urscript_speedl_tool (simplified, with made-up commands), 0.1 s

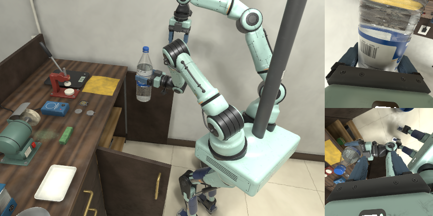R 111 445 1038, 0 100 0, 94 0 -33, 61. L -60 637 1057, -91 0 42, -42 0 -91, 87. Camera 1548, 5 63 77, 100 -8 0

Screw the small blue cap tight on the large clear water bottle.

right: speedl(in_tool([0.065, -0.051, 0.084, -0.01, 0.00, -0.71]), a=5)
right: rq_move(90)
left: speedl(in_tool([0.113, -0.159, -0.117, 0.22, 0.01, -0.01]), a=5)
left: rq_move(34)
